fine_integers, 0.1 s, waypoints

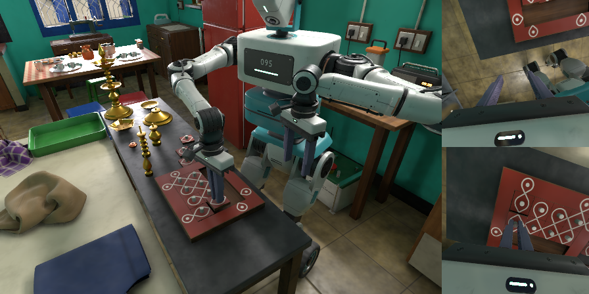R 483 88 55, 1 6 -100, -9 -99 -6, 12. L 291 233 146, 0 0 -100, -31 -95 0, 70. Base. Camera 885 550 634, -57 -62 -55, -71 70 -5
48342,8785,5480,-30768,1381,-130,1187,29139,23317,14597,31033,-4875,-39,6969,0,0,0

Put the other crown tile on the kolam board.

48293,8808,5190,-30772,1399,-133,887,29104,23242,14704,31011,-4865,0,6969,-1,0,-1
